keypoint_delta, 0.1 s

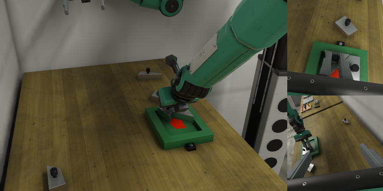R -195 219 987, 15 48 -86, -99 12 -11, 110. L 81 463 770, -21 71 67, 95 1 30, 15. Camera 522, 0 49 87, 100 -1 0

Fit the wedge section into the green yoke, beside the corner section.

R500500500500500500500500500 L501504500485500495515500504
